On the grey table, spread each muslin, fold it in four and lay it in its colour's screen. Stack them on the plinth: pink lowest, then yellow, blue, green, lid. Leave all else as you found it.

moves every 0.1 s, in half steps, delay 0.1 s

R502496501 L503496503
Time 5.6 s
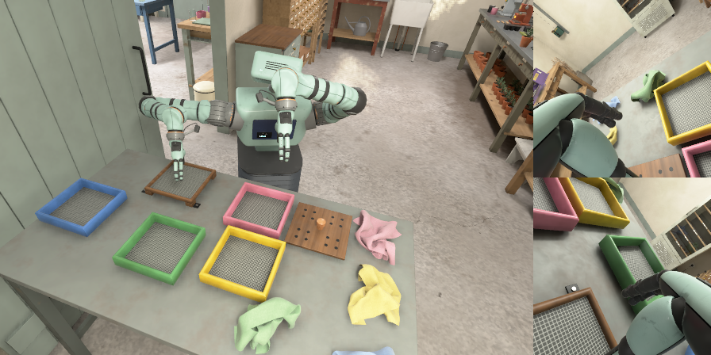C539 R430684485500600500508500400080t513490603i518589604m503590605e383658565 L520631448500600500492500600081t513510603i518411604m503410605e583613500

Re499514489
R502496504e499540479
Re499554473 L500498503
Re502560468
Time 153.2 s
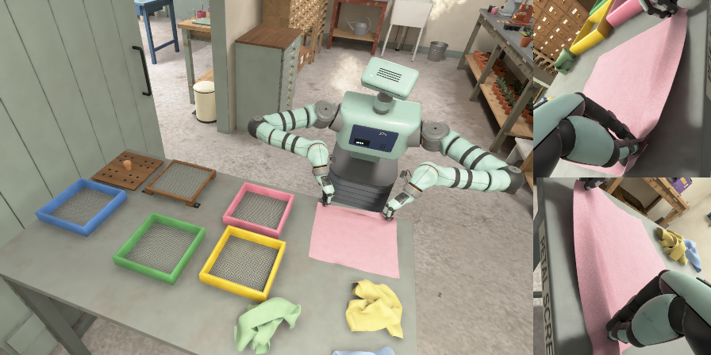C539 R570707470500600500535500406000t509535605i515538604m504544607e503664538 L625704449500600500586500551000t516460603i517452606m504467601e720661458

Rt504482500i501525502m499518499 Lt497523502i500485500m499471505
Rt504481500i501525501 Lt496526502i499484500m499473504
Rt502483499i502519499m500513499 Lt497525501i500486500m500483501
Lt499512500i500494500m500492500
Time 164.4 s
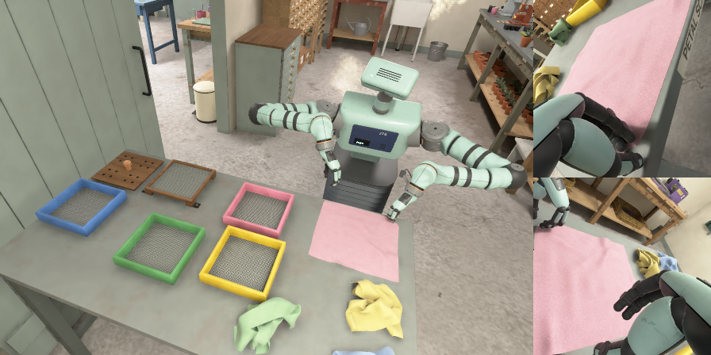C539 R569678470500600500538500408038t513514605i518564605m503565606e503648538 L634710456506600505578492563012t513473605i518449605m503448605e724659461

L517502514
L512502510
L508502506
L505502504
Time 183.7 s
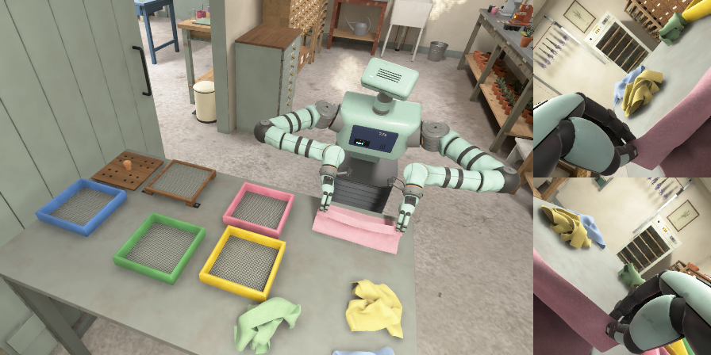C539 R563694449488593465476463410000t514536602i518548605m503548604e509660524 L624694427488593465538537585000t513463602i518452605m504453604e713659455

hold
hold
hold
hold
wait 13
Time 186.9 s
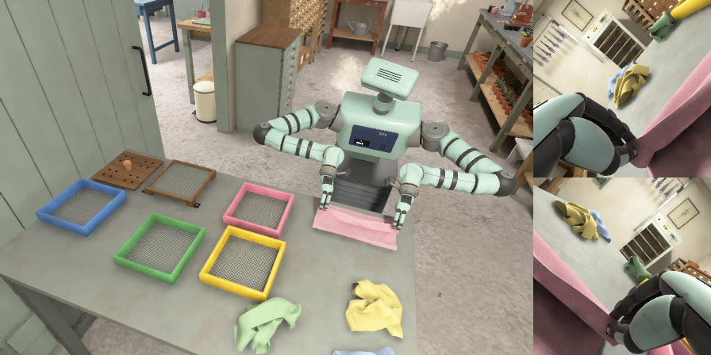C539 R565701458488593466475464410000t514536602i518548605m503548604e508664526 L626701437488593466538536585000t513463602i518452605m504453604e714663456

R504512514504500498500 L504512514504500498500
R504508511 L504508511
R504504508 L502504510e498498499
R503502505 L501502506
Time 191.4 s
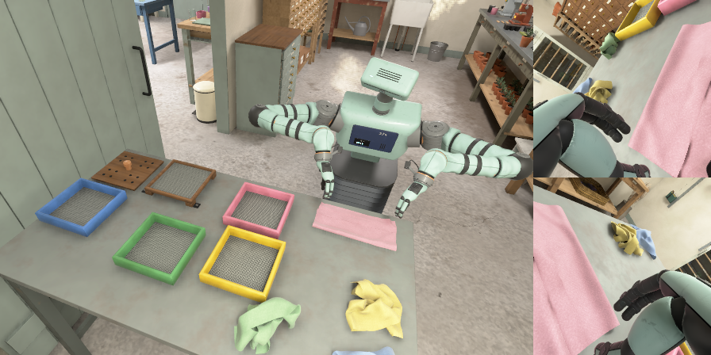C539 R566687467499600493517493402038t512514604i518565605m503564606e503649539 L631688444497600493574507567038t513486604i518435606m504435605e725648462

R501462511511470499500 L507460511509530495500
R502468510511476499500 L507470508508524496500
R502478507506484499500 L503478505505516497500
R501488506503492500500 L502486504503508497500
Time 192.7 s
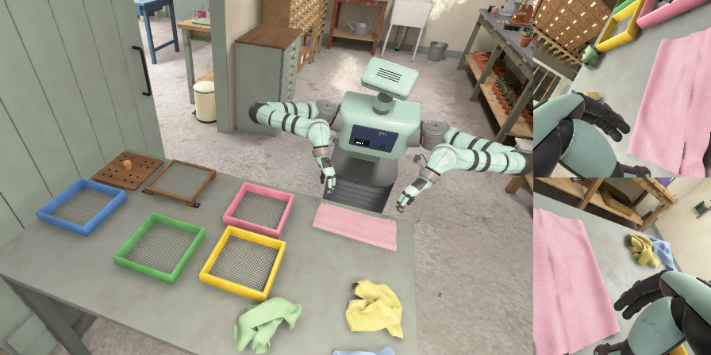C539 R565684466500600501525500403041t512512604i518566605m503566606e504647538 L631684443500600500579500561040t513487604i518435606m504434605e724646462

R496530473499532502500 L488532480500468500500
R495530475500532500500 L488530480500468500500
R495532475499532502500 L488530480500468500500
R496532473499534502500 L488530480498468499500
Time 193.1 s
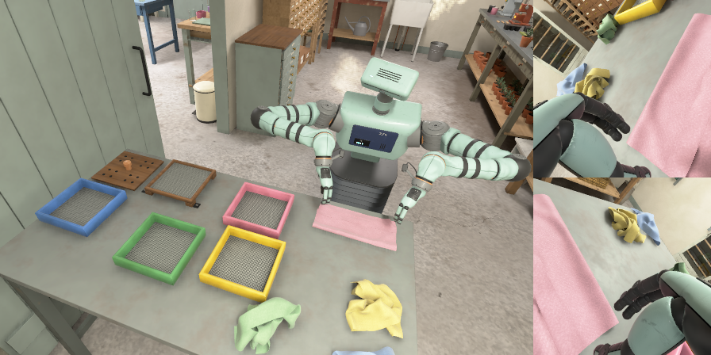C539 R564691460500600501500501400041t512512604i518566605m503566606e506650531 L628692438500600501562499578041t513487604i518434606m504434605e718649458

R496530473497532500500 L488532480498468499500
R496532476499528502500e518510468 L490532481499472502500
R495534481500524500500 L490532484499476502500
R499534486500514500500 L494534488
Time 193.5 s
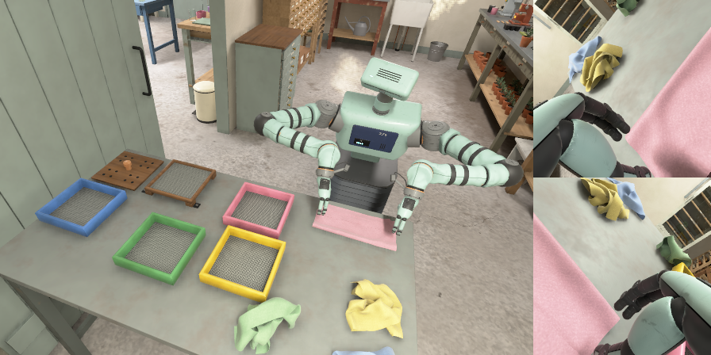C539 R563699454500600500476500403041t512512604i518566605m503566606e510652524 L625699433500600501542499591041t513488604i518434606m504434605e710652455

R498536490 L496536492498496499500
R498530496 L498532496
R500522500 L499522502
R500514503 L500512503
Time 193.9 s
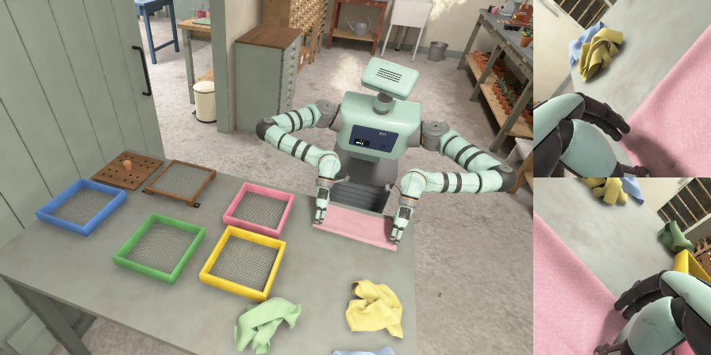C539 R562708451500600501470501405041t512512604i518566605m503566606e511657521 L624708431501600501536499593041t513488604i518434606m504434605e707657453

R500506503 L502506501e498502499
L502502501
R502498501
Ri500501500
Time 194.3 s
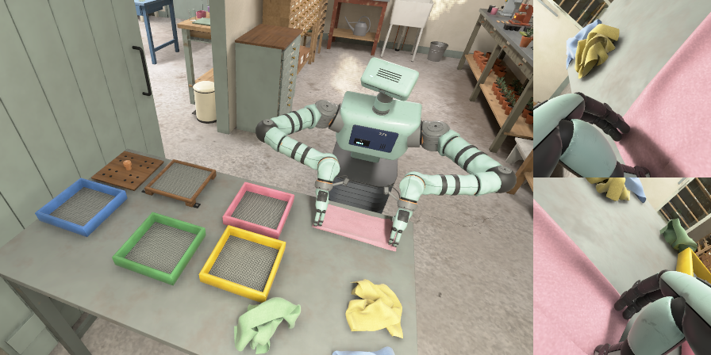C539 R562710451500600501470500404041t512512604i518566605m503566606e511658521 L624710431500600501536499593041t513488604i518434606m504434605e707657453

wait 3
R500500503 L500498503
Ri499501500 L500500503
R500500503498502499500 L500500503502500501500
R500502503
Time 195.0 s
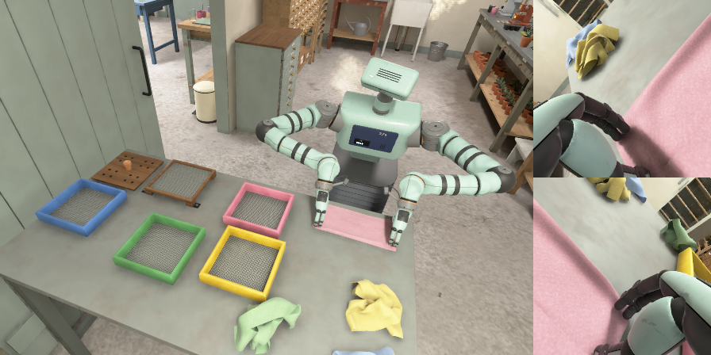C539 R562710451500600500470500405041t512512604i518566605m503566606e511658521 L624710431500600501536499593041t513487604i518434606m504434605e707657453

R500502503500500500500 L499500502i500499500
Rm501500500
Ri501500500
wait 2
Rm500499500
L502502501
R500502500i500499500 L502504501498502499500
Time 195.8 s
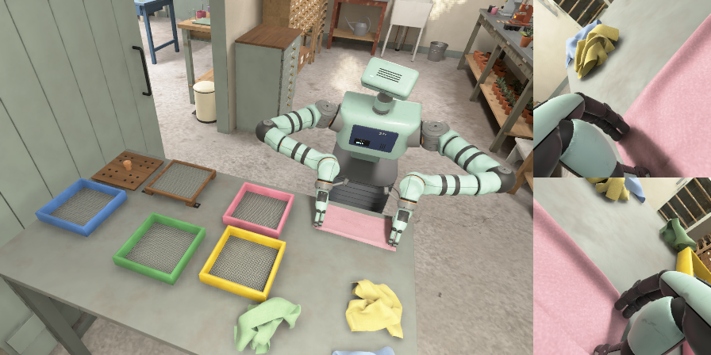C539 R562710451500600500470500405041t512512604i518566605m504566605e511659521 L624710431500600501536499593041t513488604i518434605m504434605e707657453

R500504500503500500500t500501500 Li501499499m499500500
L502504501m499500500
Lm499500501
hold
L502504501i499500501m500500501
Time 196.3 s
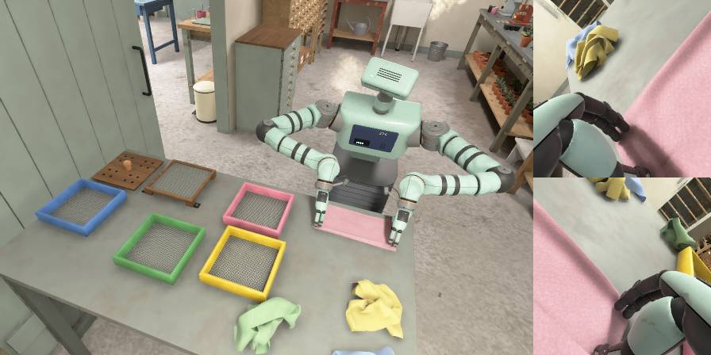C539 R562710451500600500470500405041t513512604i518566605m504566605e511659521 L624710431500600500537500593041t513488604i518433605m503434605e707657453

hold
Rt500506500i500494500m500495500 Lt500494500i499505500m500505500
Rt500511500i500489500m500489500 Lt500489500i500511500m500511500
Rt500512500i500488500m500489500 Lt500488500i500512500m500512500
Rt500503500i500497500m500498500 Lt500489500i500510500m500507500
Rt501506499i500496499m500499500 Lt500495499i500503499m501501499
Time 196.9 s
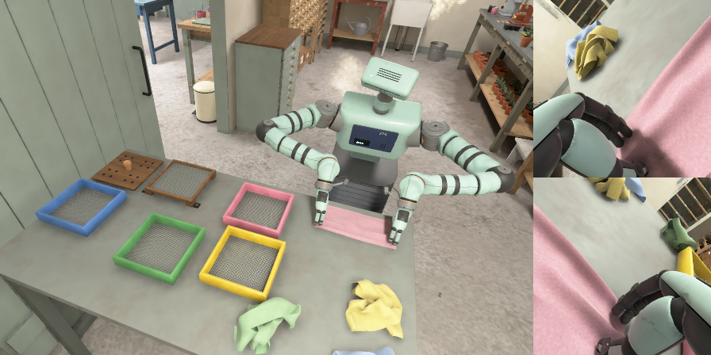C539 R562710451500600500470500405023t512521605i518557606m504557605e511659521 L624710431500600500537500593024t513480605i518443605m503444605e707657453

Rt501511497i499493498m500497499 Lt501490497i500506498m501503499
Rt501514497i499490498m500495499 Lt501487496i500507498m500504499
hold
Rt501507498m500497500
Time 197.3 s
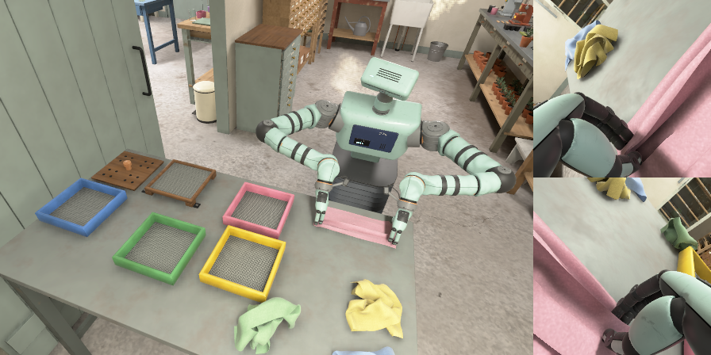C539 R562711451500600501470501405009t513530602i517550604m504554604e511659521 L624711431500600500537500593009t513470602i518449604m504448604e707658453

Rt501505499i500496499m500498500 Lt500496499i499504499m500502500
Rt501505499i500496499m500497500
Ri500496499 Lt500497499m500502500
Rt500505499i500495499m500497500 Lt500496499i500503499m500502500
Rt500503499i500496499 Li500504499
Rt500501500i500497500m500499500
Rt500499500i500499500
Rt499498501m500500501 Lt500499500i500502500
Rt499497501i500501500 Lt500501501i500501501m500500501
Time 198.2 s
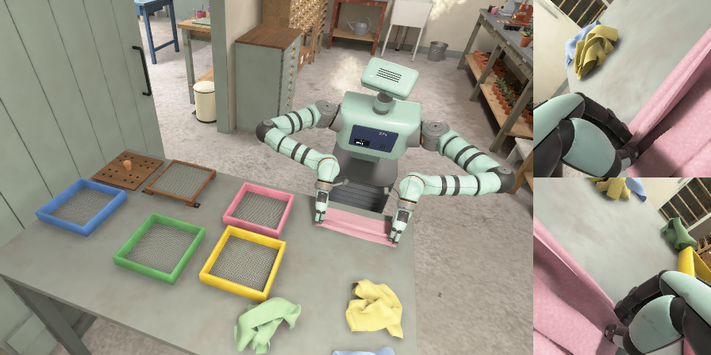C539 R562711451500600501470501405004t513532603i517548604m504550604e511659521 L624711431500600500537500593003t514467602i517452604m503451604e707658453

Rt500501500i500498499m500499500 Lt500497499i500503499m500502500
Rt500506498i500495498m500498499 Lt500494499i500505499m500503500
R500502503t501508497i500493498m500497499 Lt500493498i500505498
hold
Li500505498m500503499
Lt500493497
Rt500507498
Rm500498500 Lt500493498
hold
Rt501508497i499494498m500497499
Li500506498
Ri499493498 Lt500493497
hold
Lm501503499
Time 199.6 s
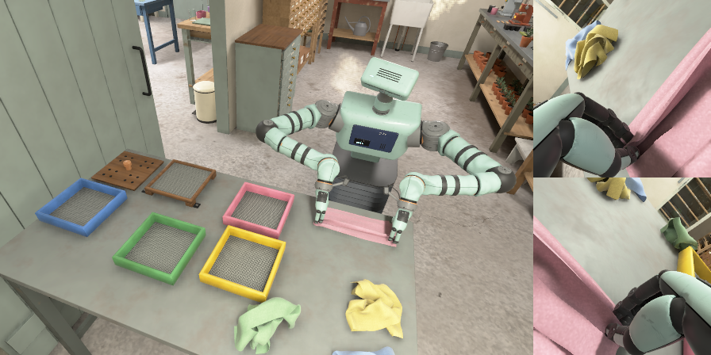C539 R562710451500600501470501405000t514534603i517546605m504548604e511659521 L624711431500600500537500593000t514466602i518453604m503453604e707658453

Rm500497499
R500500503 L500500503
R500496503 L500496503
R502490504 L500490503500498500500
R501482506 L502482504t500493498
R501478506497500500500t501508497 L502478504
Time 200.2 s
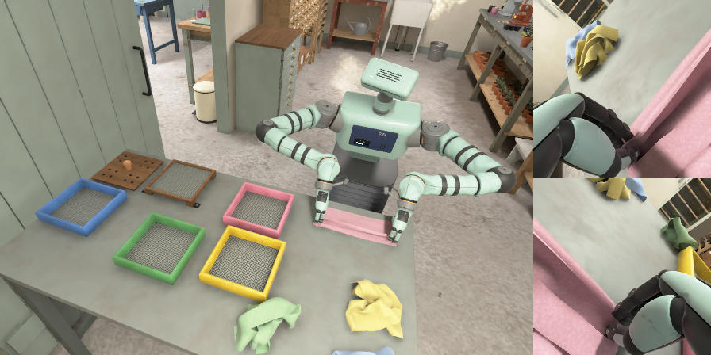C539 R562710451500600501470501405000t513534602i517546605m504546604e511657521 L624710431500600500536500593000t514466602i518453604m504454604e707656453

R502478507 L502478504
R502480507 L502480507i499506498
R502482507i500493497 L504480508t500492497
R504482508 L504482508
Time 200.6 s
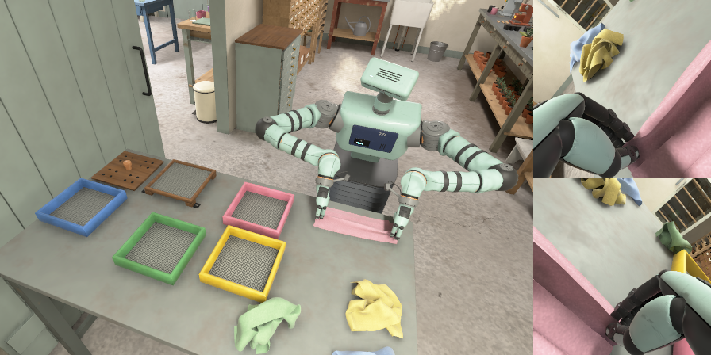C539 R562706452500600500470500405000t513535602i517546605m504546604e511656522 L624706432500600500536500593000t514466603i518453604m504453604e708655453

R504484511 L504484511
R504490514 L504488514
R506494518 L505494517
R506496518 L505498517
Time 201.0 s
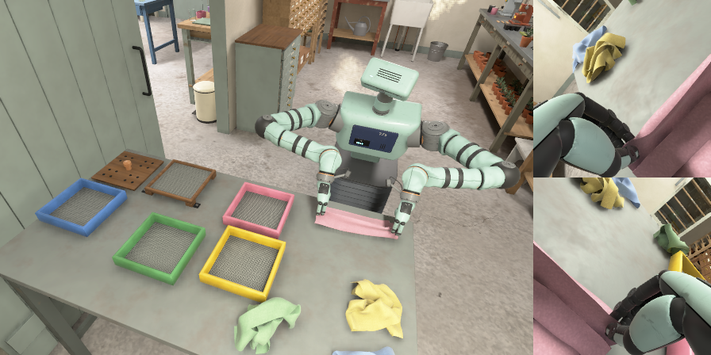C539 R563703454500600500470500405000t513535602i518546605m504546604e510654523 L625703434500600500536500593000t514466603i518453604m504453604e709652454

R506498512 L504498514
R502498507 L502498510
hold
R500498503
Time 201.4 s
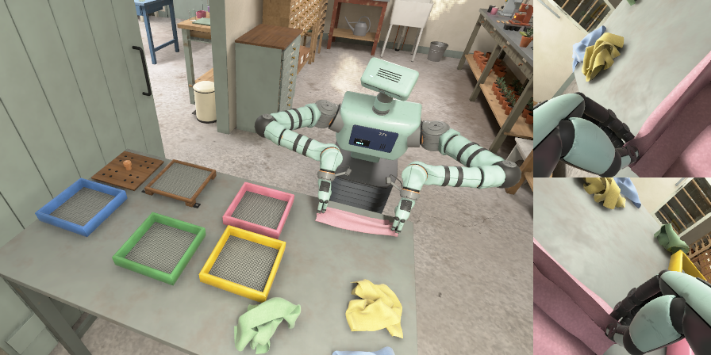C539 R564703456500600500470500405000t513535602i518546605m504546604e510653523 L626703436500600500536500593000t514466603i518453604m504453604e709652454

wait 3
R502496501 L502496501
R500490500496500502500 L500490500494500501500
R498482499492500504500 L500482497490500502500
R500474497489500504500 L499474494488500506500
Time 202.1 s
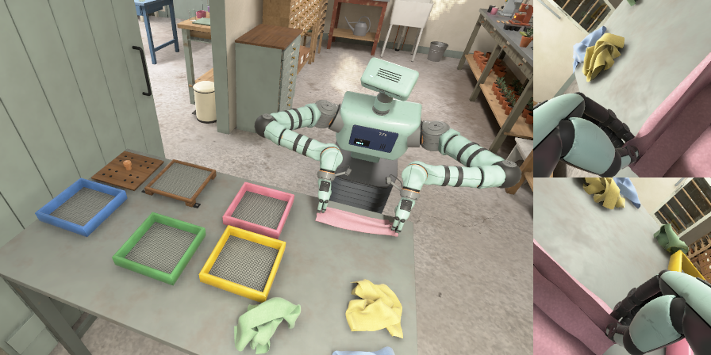C539 R564702456500600499470499405000t513535602i518546605m504546604e510653523 L626702436500600499536501593000t514466603i518453604m504453604e709652454

R501470496486500504500 L498468493485500506500
R499468494482500506500 L498468493482500506500
R498470496481500508500 L498472493481500505500
R498474496478500508500 L497474495478500508500
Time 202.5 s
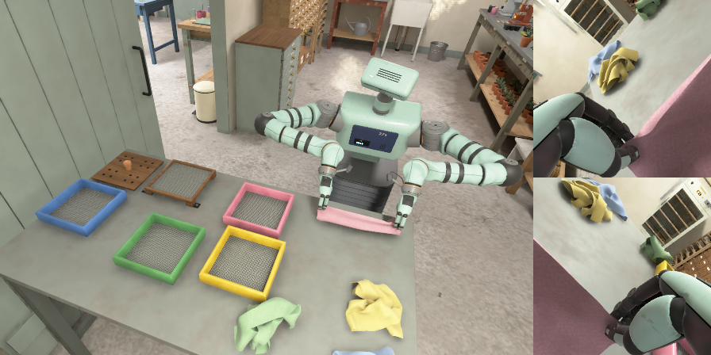C539 R563697455496599488470488405000t513535602i518546605m504546604e509652524 L625697434496599488536513592000t514465603i518453604m504453604e710651455

R499478494475500508500 L497476495475500508500
R499478494474500510500 L499478494474500510500
R498478496474500510500 L498480496474500510500
R500484497479500506500 L498484496479500506500
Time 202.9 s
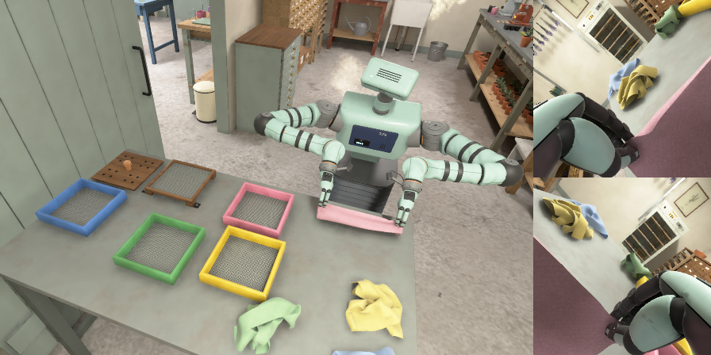C539 R562692453489595471472469409000t513535602i518546605m504546604e509652525 L624692432490595470535531588000t514465603i518453604m504453604e711651455

R500490500486500504500 L500488497486500504500
R500492500493500502500 L500494500493500502500
hold
hold
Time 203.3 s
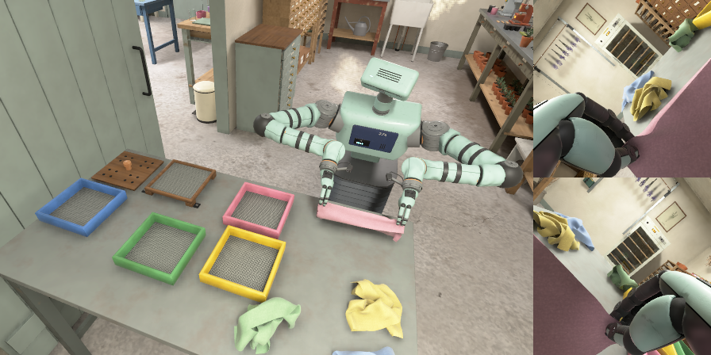C539 R562689451486591461473458413000t513535602i518546605m504546604e509654525 L624689430486591460533542584000t514465603i518453604m504453604e712653455

L500496503
hold
hold
hold
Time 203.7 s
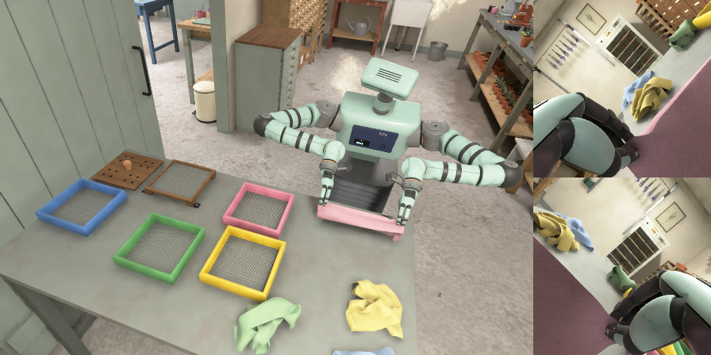C539 R562689451486591461473458413000t513535602i518546605m504546604e509654525 L624689430486591460533542584000t514465603i518453604m504453604e712653455

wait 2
R500498503 L500498503
R502502507 L501502506
R504508511503500500500 L502506507504500498500
R504512514507500498500 L502510510507500498500
R505514517508500496500 L504514511507500498500
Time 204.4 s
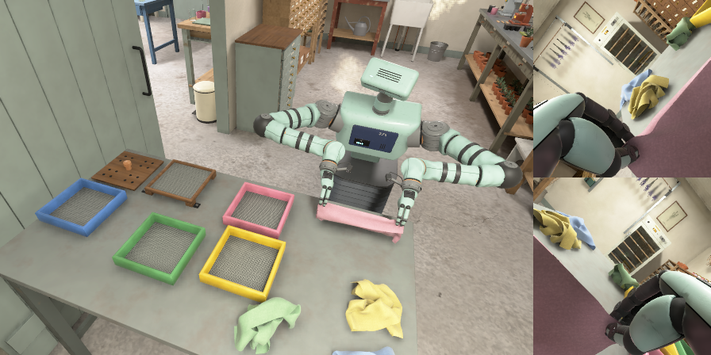C539 R562691453486592463473460412000t513535602i518546605m504546604e509654525 L624691431487592462534540585000t514465603i518453604m504453604e711653455

R506516518508500496500 L504516514508500496500
R506518518507500498500 L504518511510500498500
R502518507 L502518504e500504500
R498518493 L498518496
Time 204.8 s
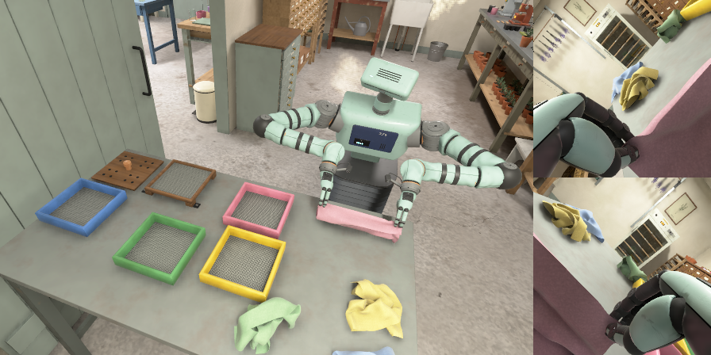C539 R563695456488594467472465411000t513535602i518546605m504546604e508655526 L625695433489594467534535587000t514465603i518453604m504453604e711654455

R497518487 L496518492
R496520486 L496518489
R494518485 L496518489
R494516488 L498518490
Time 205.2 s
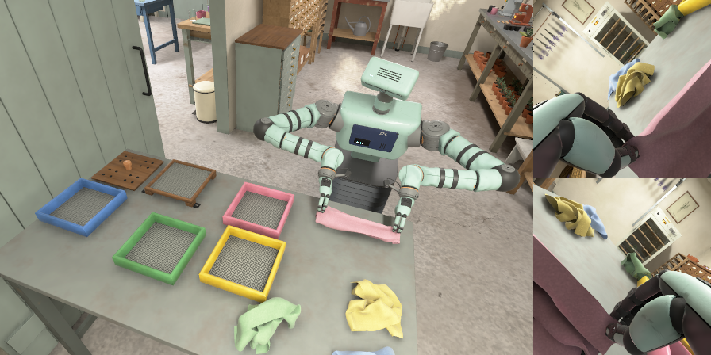C539 R562701452488594467472465410000t513535602i518546605m504546604e509659525 L624701431489594468534534587000t514465603i518453604m504453604e711657454

R496512492 L498512493
R499508494 L498508496
Re501498496
R500498500
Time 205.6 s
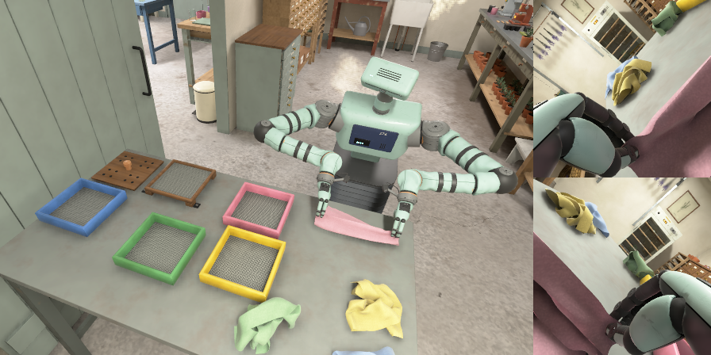C539 R562703451488594467472465410000t513535602i518546605m504546604e509661524 L623703429489594468534534587000t514465603i518453604m504453604e710659454

hold
hold
hold
R502488504504500498500 L500488503503500500500
R503478505507498498500 L502480504507500498500
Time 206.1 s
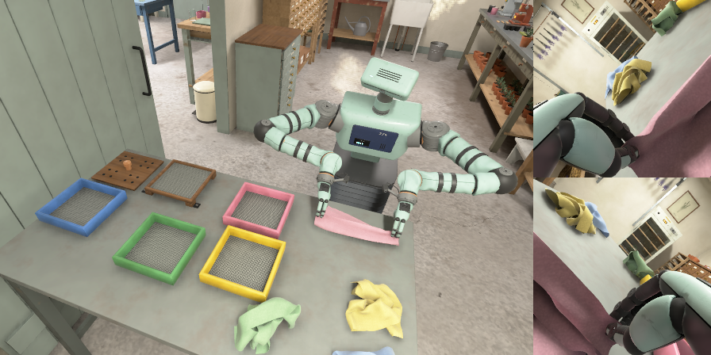C539 R561703450488594467472465411000t513535602i518546605m504546604e509660524 L623703429488594467534534587000t514465603i518453604m504453604e710659454

R504470508508500496500 L502470507508500496500
R502464510511500496500 L504462508511500496500
R501462508514500496500 L504462508511500496500
R504462508512500494500 L502462510511500496500
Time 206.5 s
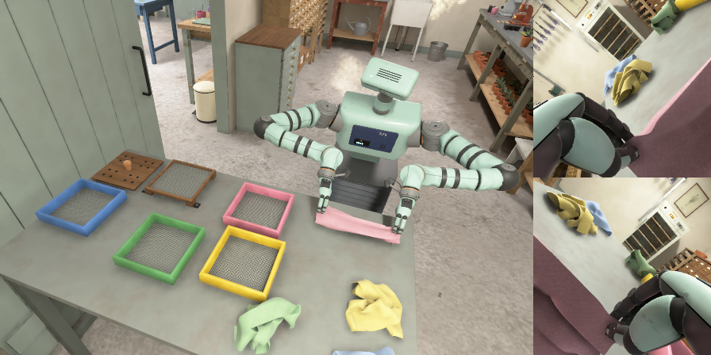C539 R562698452491596473472472408000t513535602i518546605m504546604e509655525 L624698430491596474535528589000t514465603i518453604m504453604e711654454

R504466514512500494500 L503466513514500496500
R506472521514500496500 L506472518515500494500
R510476526517500495500 L508478522515500494500
R512482530517500495500 L509482528515500494500
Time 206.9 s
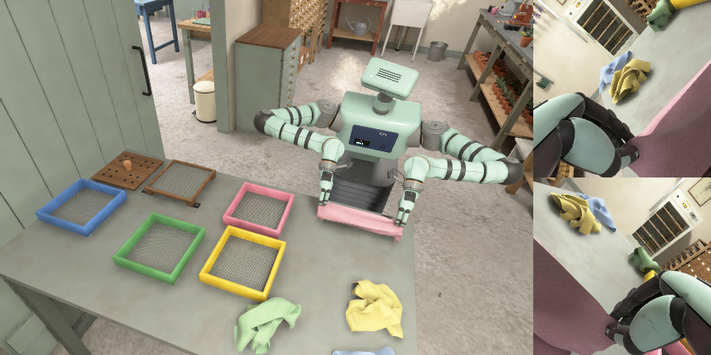C539 R563691455495598483471482406000t513535602i518546605m504546604e509649525 L625691433494598483536518592000t514465603i518453604m504453604e711649455

R510488532515500494500 L510488529514500496500
R510494532515500494500 L510494529514500496500
R510500532514500496500 L509500528514500496500
R509506530513500497500 L508506525514500496500
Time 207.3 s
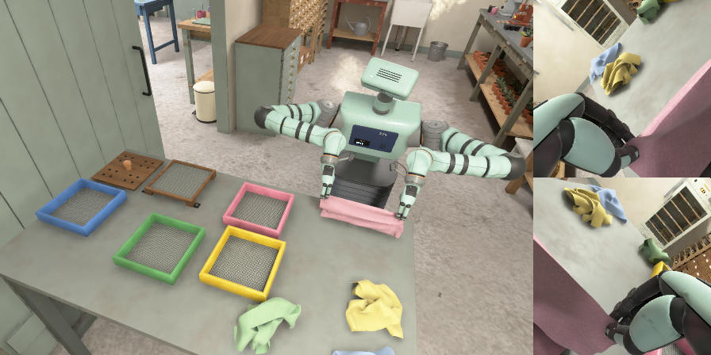C539 R566689462499600496470496405000t513535602i518546605m504546604e509644527 L627689440498600495537505593000t514465603i518453604m504453604e711644456

R508518519 L506518518
R504526508 L502526507
R500524503 L500524503
R502516501 L500516503
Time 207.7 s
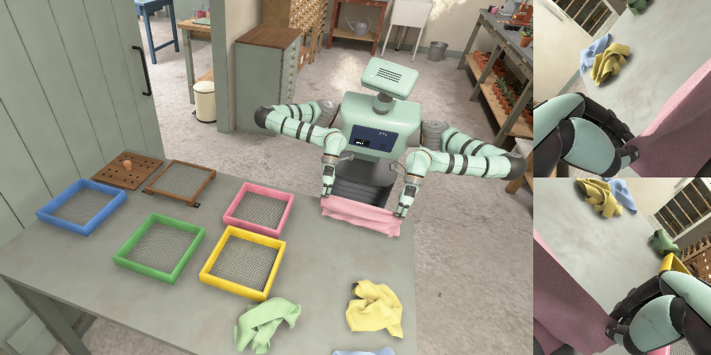C539 R567694466500600500470500404000t513535602i518546605m504546604e509647526 L628694442500600500537500593000t514465603i518453604m504453604e711647456

R502506501
R500500503 L502500501
hold
hold
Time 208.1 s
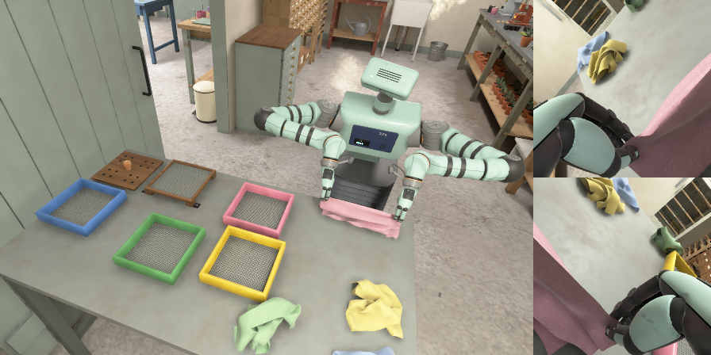C539 R567696466500600500470500404000t513535602i518546605m504546604e509647526 L628696443500600500537500593000t514465603i518453604m504453604e711647456

hold
R500502500 L500502500
R500508497 L498506496
R499512492497500500500 L498512493497500500500
R497514487494500501500 L498514490494500501500
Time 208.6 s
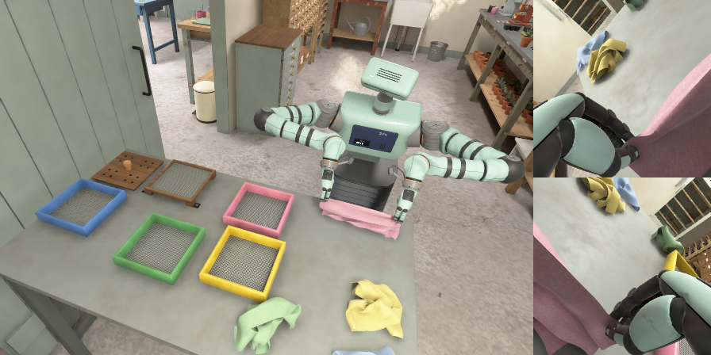C539 R567697465500600500470500404000t513535602i518546605m504546604e509648526 L628697442500600500537500593000t514465603i518453604m504453604e711648455

R494514485490500502500 L494512488490500502500e495510496
R493510484485500506500 L493510487486500504500
R494508482482500506500 L496510486485500506500
R494508482483500505500 L496508486484500507500
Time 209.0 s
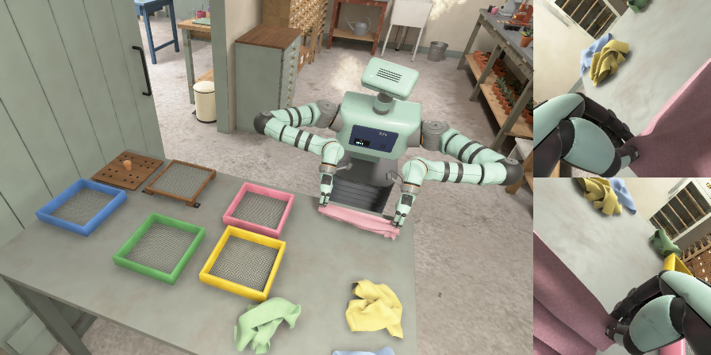C539 R565701461497600492471491405000t513535602i518546605m504546604e509653525 L626701438498600492536508593000t514465603i518453604m504453604e711651455

R494510482486502504500 L494508485486500504500
R494510482489500504500 L495508483490500502500
R495508481493500502500 L494508482492500504500
R495506481496500502500 L494508482
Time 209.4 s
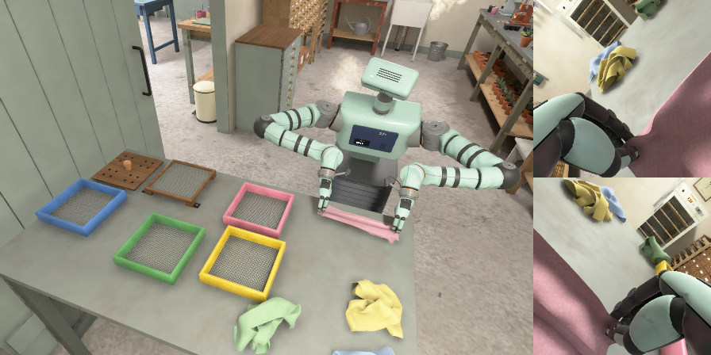C539 R563704456494598483471482406000t513535602i518546605m504546604e509657524 L625703434494598483536518592000t514465603i518453604m504453604e710655454

R494506485496500502500 L497506487496500502500
R496504492 L498502493
hold
R500496500 L500498500
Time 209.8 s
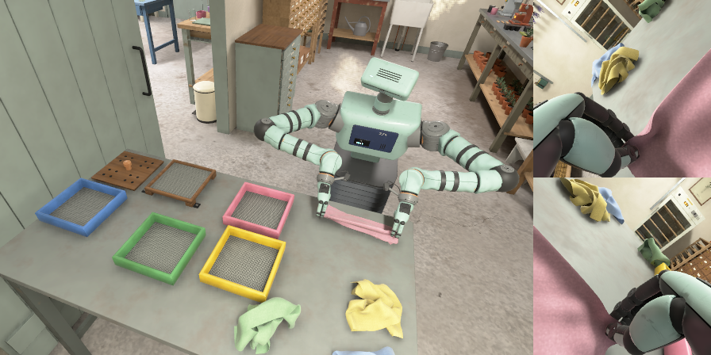C539 R562705453494598481471480407000t513535602i518546605m504546604e509658524 L624705431493598481536520591000t514465603i518453604m504453604e710657454

hold
hold
R501500498503500500500 L500500500504500498500
R499504494507500498500 L498502496508500496500
R496506492511500496500 L496506492511500496500
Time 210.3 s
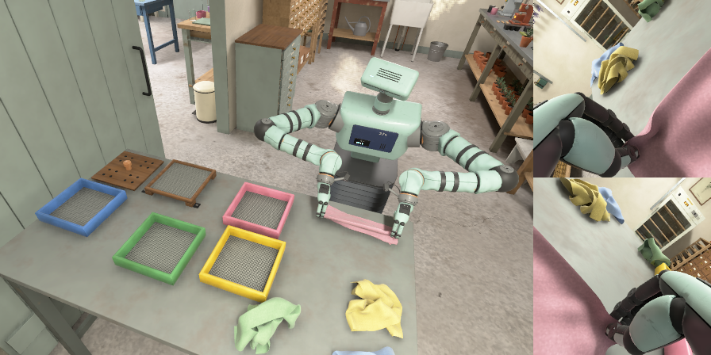C539 R562705452494598482471481406000t513535602i518546605m504546604e509658524 L624705431494598482536519591000t514465603i518453604m504453604e710657454

R496508489515500494500 L496508492514500496500
R498506490514500496500 L498506493512500494500
R499502494508500496500 L498502496508500496500
R498500499 L498500499
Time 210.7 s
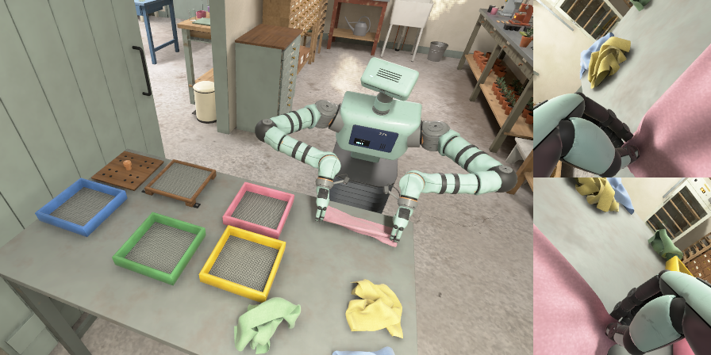C539 R562708450497600492470491405000t513535602i518546605m504546604e510658522 L623708429498600491536509593000t514465603i518453604m504453604e708656453

hold
R500496503
hold
R502496501502500501500 Lt500493498
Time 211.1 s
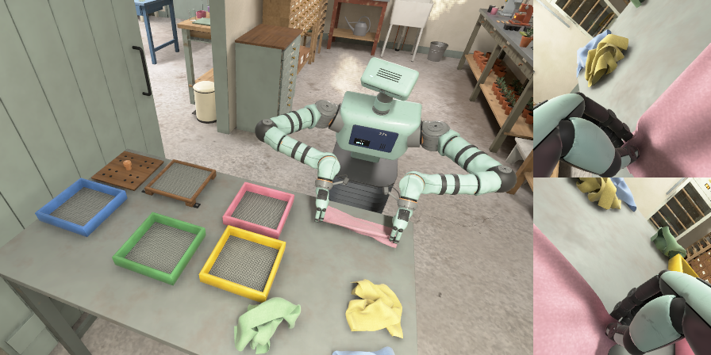C539 R561708450498600493470493405000t513535602i518546605m504546604e510658522 L623708428498600493537507593000t514465603i518453604m504453604e707656453

Rt500501500i500500499m500504501 Lt500499499i500501499m500498500
Rt499489502i500510501m500512502 Lt499511502i500490501m499489502
Rt499480502i500518501m500514501 Lt499520502i500484501m500487501
Rt499479502i500518501m500514501 Lt499520502i500483501m500486501
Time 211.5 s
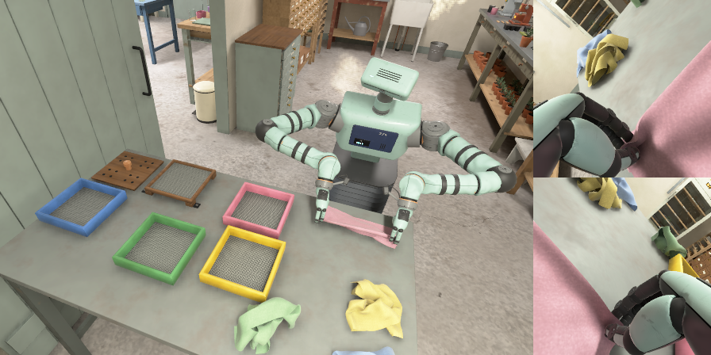C539 R561708450498600494470493405007t513531603i518550605m504552605e511658522 L623708428498600493536508593008t513469603i518449605m504448605e707657453

Rt500486501i500511500m500510500 Li500490500m500490500
Rt500494500 Lt500506500
hold
hold
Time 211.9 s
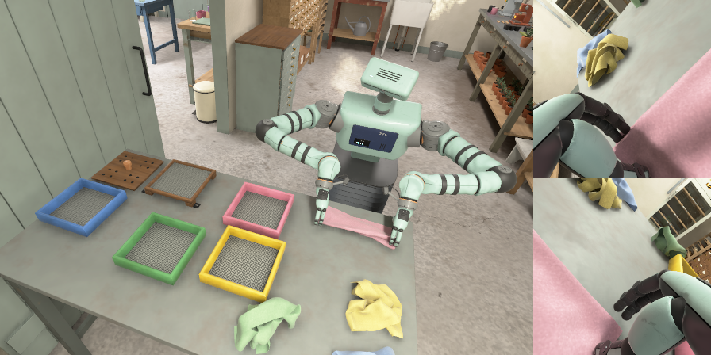C539 R561708450498600494470493405038t512514604i518565605m504565605e511658522 L623708428498600493536508593038t513486605i518436605m504435605e707657453

hold
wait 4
R500484503501496498500 L503484503506502499500
R499470504505492497500e498478506 L503470503508506499500
R498460509508488496500 L503460505508514496500
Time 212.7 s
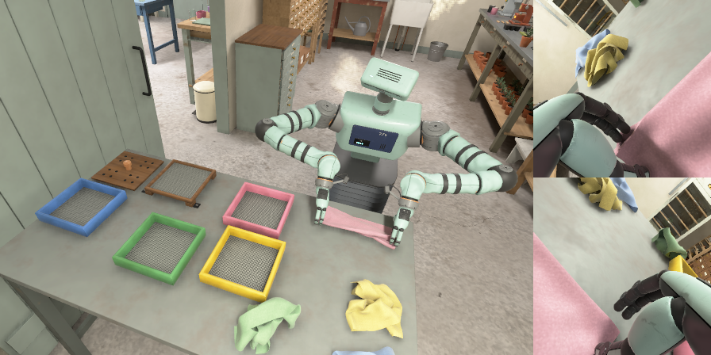C539 R561706450498600495472494404038t512514604i518565605m504565605e510657522 L623706428498600495538505593038t513486605i518436605m504435605e708656453

R500456513508482499500 L505456509508520496500
R505462517506474499500 L509462515506524499500
R508470522503470500500 L509468520503530500500
R508472525500468500500 L510472523500532500500
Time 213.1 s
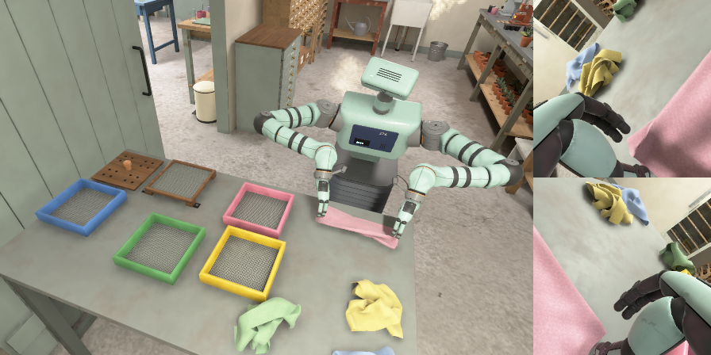C539 R562698453500600499488499401038t512514604i518565605m504565605e509652525 L625698431500600500552500585038t513486605i518436605m504435605e711651455

R507474526500468500500 L511474524500532500500
R507474526500468500500 L511474524500532500500
R508474525500468500500 L510474523502532501500
R508474525501468498500 L510472523502532501500
